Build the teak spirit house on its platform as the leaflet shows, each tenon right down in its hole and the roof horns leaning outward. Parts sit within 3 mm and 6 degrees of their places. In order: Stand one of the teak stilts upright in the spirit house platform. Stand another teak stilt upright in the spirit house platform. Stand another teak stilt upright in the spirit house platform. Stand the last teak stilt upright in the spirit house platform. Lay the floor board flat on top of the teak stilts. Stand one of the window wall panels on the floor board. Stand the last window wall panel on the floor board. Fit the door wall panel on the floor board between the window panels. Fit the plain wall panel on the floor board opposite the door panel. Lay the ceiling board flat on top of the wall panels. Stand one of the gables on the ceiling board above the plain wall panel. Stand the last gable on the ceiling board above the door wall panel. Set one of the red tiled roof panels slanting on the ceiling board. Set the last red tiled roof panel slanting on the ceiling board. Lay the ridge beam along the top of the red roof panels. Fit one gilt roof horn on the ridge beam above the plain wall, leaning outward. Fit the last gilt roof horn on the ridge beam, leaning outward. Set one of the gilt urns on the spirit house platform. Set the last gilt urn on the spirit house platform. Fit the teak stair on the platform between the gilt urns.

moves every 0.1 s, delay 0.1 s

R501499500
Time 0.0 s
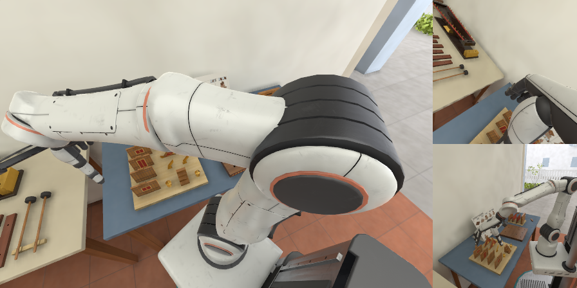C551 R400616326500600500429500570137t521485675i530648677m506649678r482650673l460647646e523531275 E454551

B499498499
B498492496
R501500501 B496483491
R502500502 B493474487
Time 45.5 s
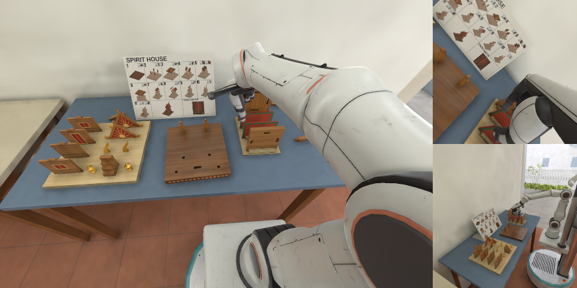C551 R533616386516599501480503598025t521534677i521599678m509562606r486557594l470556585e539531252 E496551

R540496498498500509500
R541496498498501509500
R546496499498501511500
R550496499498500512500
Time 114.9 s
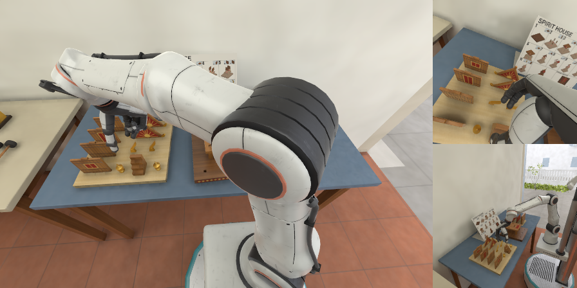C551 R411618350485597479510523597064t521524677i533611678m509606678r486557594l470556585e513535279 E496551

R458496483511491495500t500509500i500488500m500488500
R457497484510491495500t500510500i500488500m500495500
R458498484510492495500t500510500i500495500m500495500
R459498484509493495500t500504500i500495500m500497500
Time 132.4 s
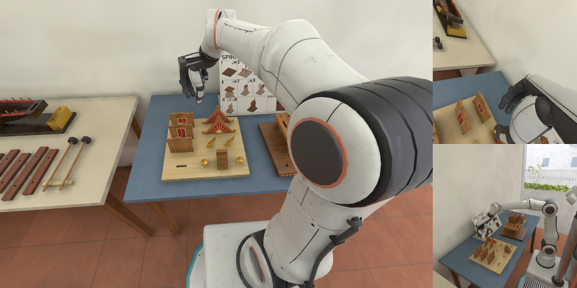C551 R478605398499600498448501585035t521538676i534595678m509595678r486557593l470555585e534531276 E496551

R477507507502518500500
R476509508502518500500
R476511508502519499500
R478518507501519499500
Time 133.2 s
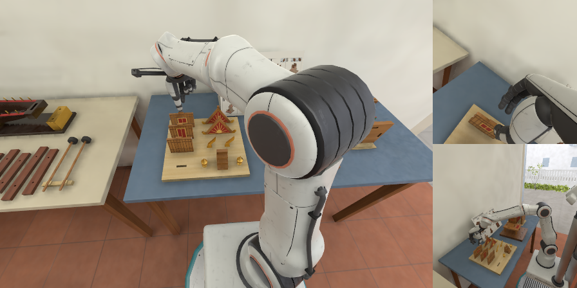C551 R463620403500600499494501600035t521538676i534595678m509595678r486557593l470555585e525534285 E496551

hold
hold
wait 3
R502499499
hold
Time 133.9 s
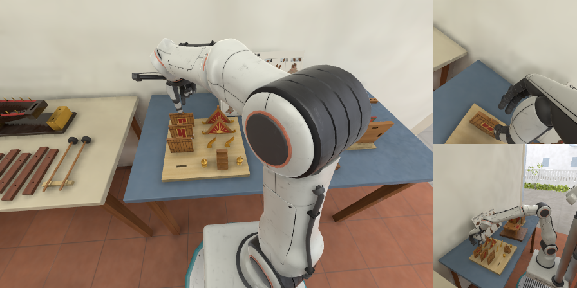C551 R463620403500600500493500600035t521538676i534595678m509595678r486557593l470555585e524534285 E496551

hold
hold
R500507497m500499499
R500516495t501505500i500498500m500497499r500500499l500500499
R500522496t500502500m500498500r500500501l500501500
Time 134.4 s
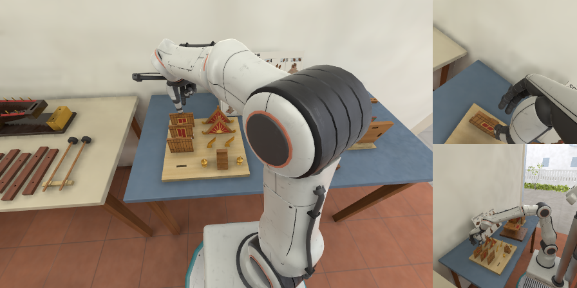C551 R463623403500600500493500600035t521538676i534595678m509594678r486557593l470555585e524534285 E496551

R500524498t500502500i500499500m500499500r500499500
R500521499t501507498i499496499m500497499r500500498l500500498
R501515499t500501500i500499500m500499500r499500500l500499500
R502507499t500505499i500497499m500498499r500500498l501500499
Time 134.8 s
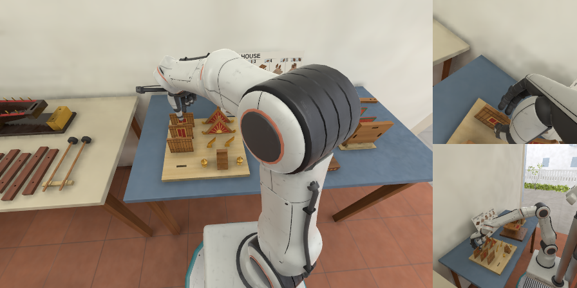C551 R463633402500600500493500600026t522545675i533591677m509591677r486557592l469556583e523534287 E496551

Rt500508498i500496499m500496499r500500496l501501496
R501499499t500498500i500501500m500500501r500500501l501500501
Rt500500501i500500501m500499500r500501500l500500501
Rt499495502i500501501m500500501r500500504l500499503
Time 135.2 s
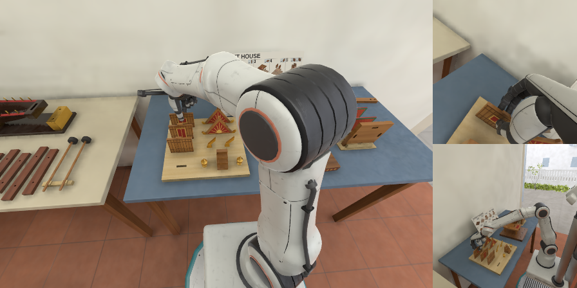C551 R463634402500600500493500600022t522547675i533590677m509590677r486557592l470556583e523535287 E496551

Rt500500502i500497501m500496501r500500502
Rt500502501i500496500
Rt500504500i500495500m500495500
Rt500506500i500495500m500494500
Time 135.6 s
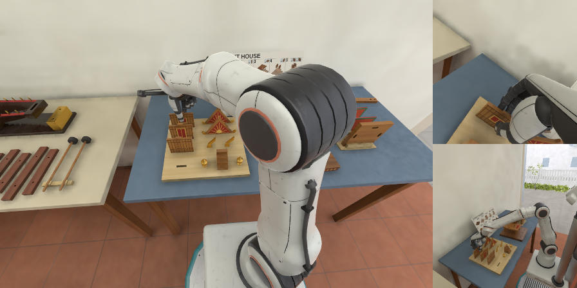C551 R463634402500600500493500600017t522547677i533586678m509585678r486557594l470555584e523535287 E496551

Rt500505500i500495500m500494500
Rt500505500i500495500m500495500
Rt500505500i500495500m500494500
Rt500502500i500495500m500499500
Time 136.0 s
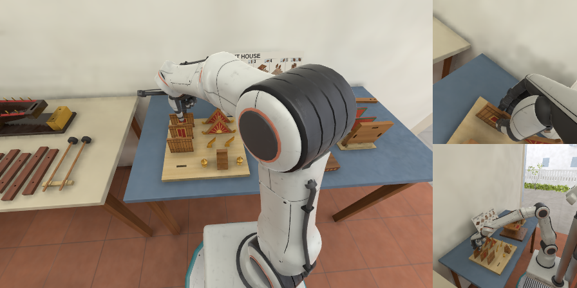C551 R463634402500600500493500600007t522552677i534581678m509580678r486557594l470555584e523535287 E496551

Rt500500499i500494500
Rt500505498i500498499m500496498
Rt501511497i499497498m500493498r500500498l500501498
Rt501517495i498496497m499492496r500500496l501501496
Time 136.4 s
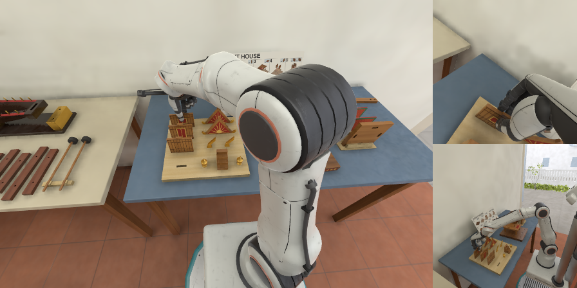C551 R463634402500600500493500600005t521552677i534578678m509578678r486557594l470555584e523535287 E496551

Rt501518494i498493497m499492496r500500496
Rr500500496l501501496
Rt501516495r500500496l501501496
Rr500500496
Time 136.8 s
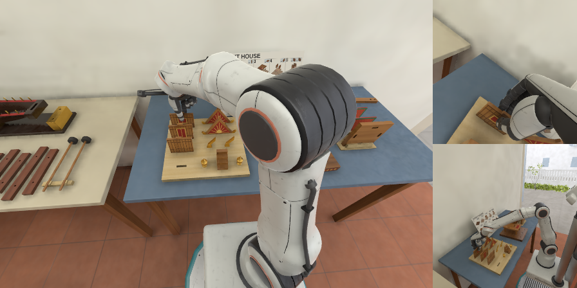C551 R463634402500600500493500600003t522554676i533579678m509578678r486557588l470557579e523535287 E496551

Rr500501496l500501497
Rr500501496l500501497
R501497499
R501491499r499501497l500501497
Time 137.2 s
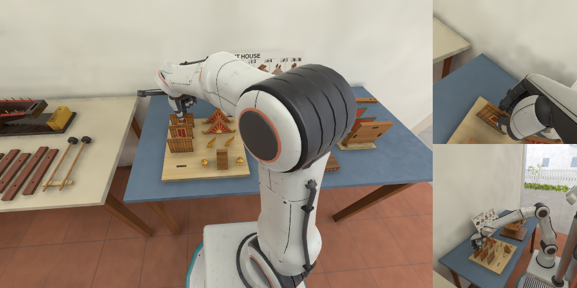C551 R463634402500600500493500600003t522554677i533579678m509578678r486558583l470558575e523534287 E496551

R501484499
R501479499r499502498l500501498
R501478500
R501486500
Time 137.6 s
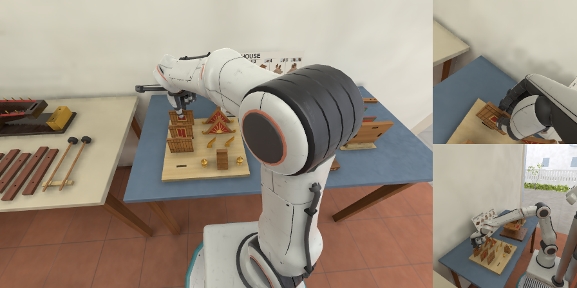C551 R463627402500600500493500600003t522554677i533579678m509578678r486559581l469559573e524534285 E496551

Rr500502499
R501499499
hold
R501496499
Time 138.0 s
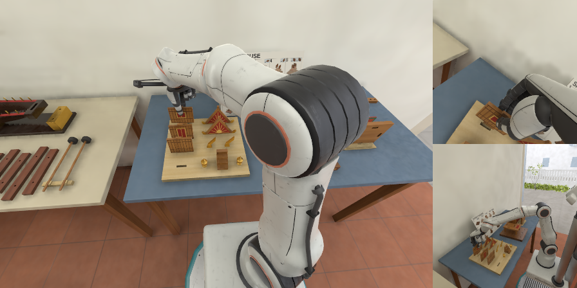C551 R463625402500600500493500600003t522554677i533579678m509578678r486561580l469559572e524534285 E496551

R503485499500503501500
R506471499500506501500
R516458497500511500500
R527452496500515499500
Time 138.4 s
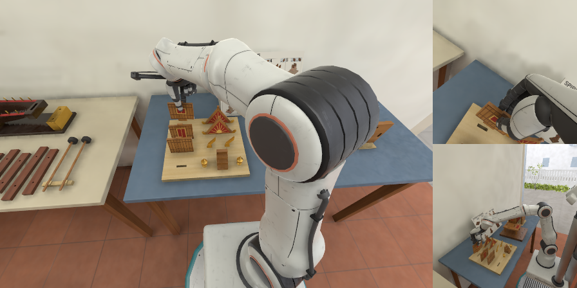C551 R466615401499600500503500600003t522554677i533579678m509578678r486561580l469559572e526533282 E496551

R542455494500518500500
R554467492499520500500
R560479491499521499500
R562489491498522498500
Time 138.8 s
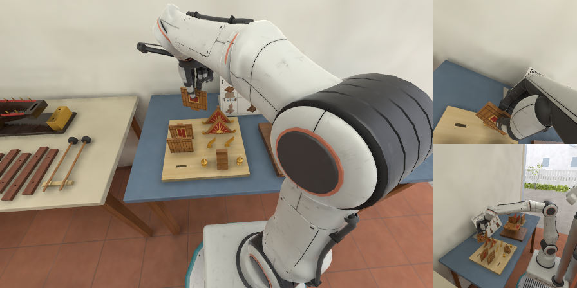C551 R490599398498600501535500594003t522554677i533579678m509578678r486561580l469559572e532531274 E496551

R559497492498522498500
R557500492499521499500
R556501492499521499500
R558501492499522498500
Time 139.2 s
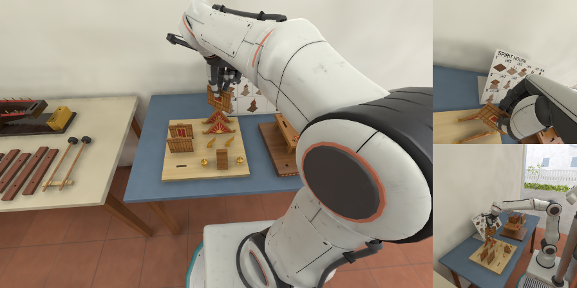C551 R511599395497600500560501580003t522554677i533579678m509578678r486561580l469559572e536530269 E496551

R560502492498523498500
R564502491498524498500
R568502491499524498500
R568502490499524498500
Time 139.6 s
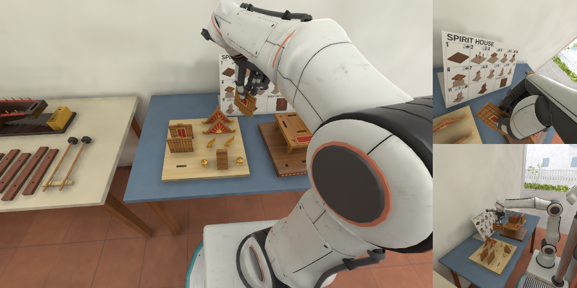C551 R538599391497600500584502555003t522554677i533579678m509578678r486561580l469559572e537530268 E496551

R568503490499523498500
R565503491499521498500
R564504491498519498500
R559506492498516498500
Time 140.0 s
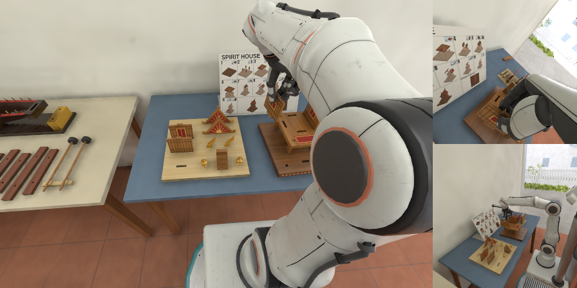C551 R566601387497600500597503526003t522554677i533579678m509578678r486561580l469559572e538530270 E496551

R541512495499510498500
R522517496500506498500
R508513498500503498500
R503505499
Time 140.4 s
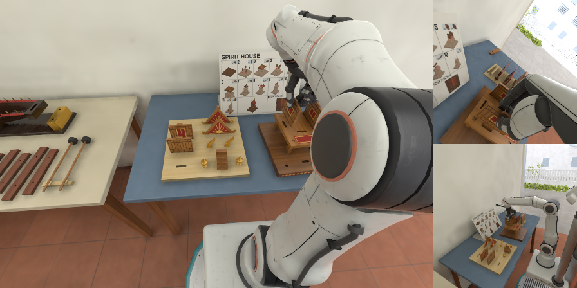C551 R578606386498600500599502515003t522554677i533579678m509578678r486561580l469559572e539530273 E496551

hold
hold
R500499499
hold
hold
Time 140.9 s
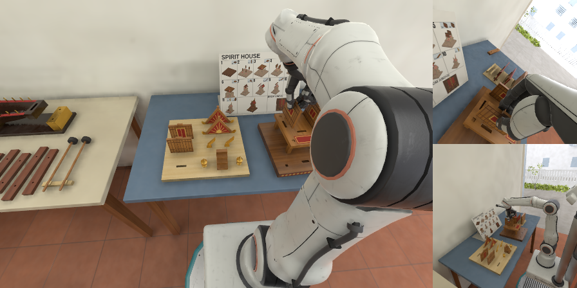C551 R578606386499600499599501515003t522554677i533579678m509578678r486561580l469559572e539530273 E496551

R499500500
hold
R500499499
hold
R500499499
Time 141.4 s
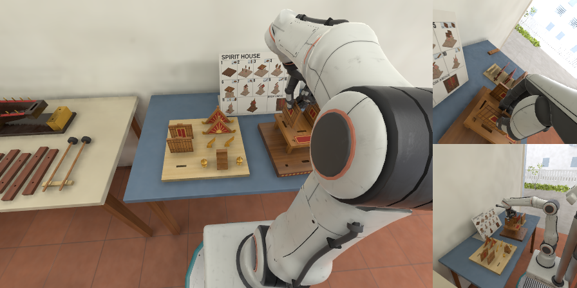C551 R578606386499600499599501515003t522554677i533579678m509578678r486561580l469559572e539530273 E496551

R498500499
R495500497500500499500
R495499496
R497499498
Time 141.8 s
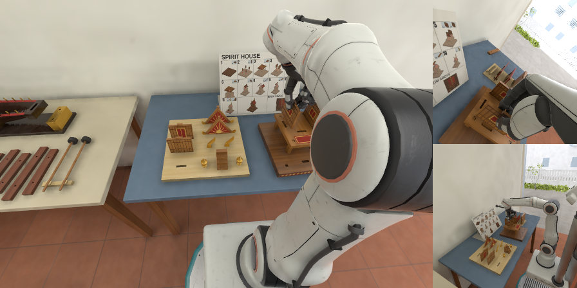C551 R577607385500600500599500515003t522554677i533579678m509578678r486561580l469559572e539530272 E496551

hold
hold
hold
R500500499
R500502499
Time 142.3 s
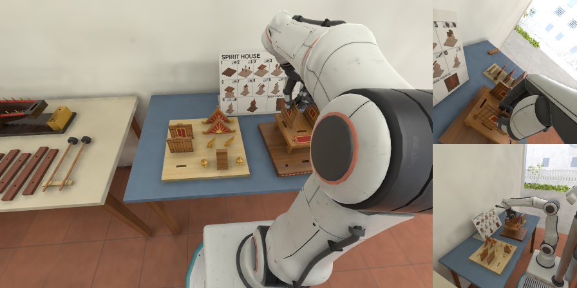C551 R576607385500600499599500515003t522554677i533579678m509578678r486561580l469559572e538530272 E496551

R500504499
R500505499500500499500
R500504499
R500504499
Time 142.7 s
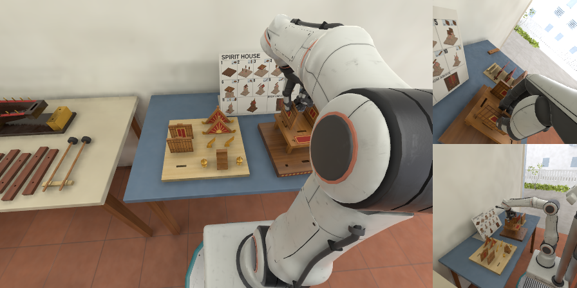C551 R576609385501600499599500515003t522554677i533579678m509578678r486561580l469559572e538530273 E496551

R501504499
R500504500
R500504500
R500504499t500515496m499491496
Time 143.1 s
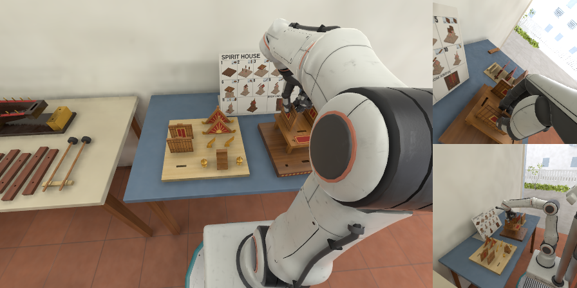C551 R576611385501600499599500515003t522554677i533579678m509578678r486561580l469559572e538530273 E496551

R501504499
R501504499
R500505499
R500505499
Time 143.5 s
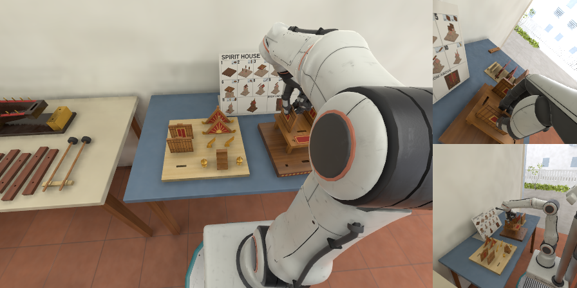C551 R576613385501600500599499515003t521554677i533578678m508577678r486561580l469559572e539530273 E496551

R500499499
hold
hold
hold
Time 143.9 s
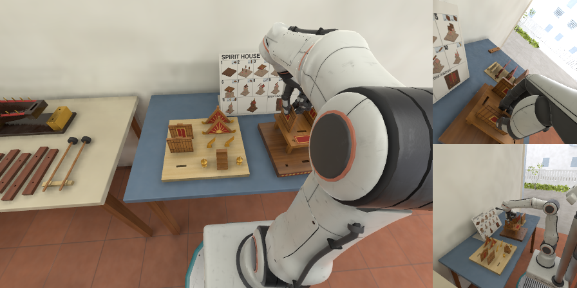C551 R576613385501600499599500515005t521552677i533579678m508578678r486561580l469559572e538530273 E496551

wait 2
Rt500508497i499497499m500496498
Rt501500500i500499500m500499500
Rt500499500i500501500m500501500
Rt500499500i500502500m500502500
Rt500499500i500503500m500503500
Rt500498500i500503500m500503500
Rt500493500i500508500m500508500r500497504l501498504
